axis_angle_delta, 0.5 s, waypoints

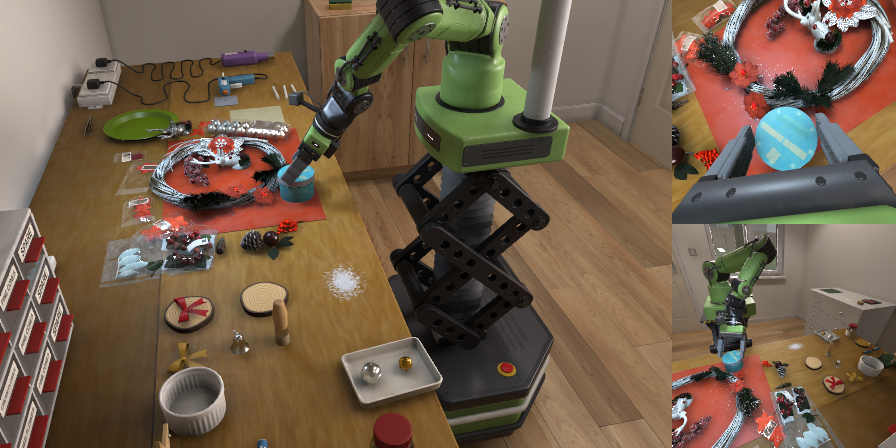R 423 11 69, 55 -24 -80, -40 -92 1, 80. Camera 545 1177 708, -15 -81 -56, -98 19 -2

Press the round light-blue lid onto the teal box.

position: 0.0 0.1 -1.5; rotation: -0.74 -0.65 0.14 0.3; gripper: 7.0
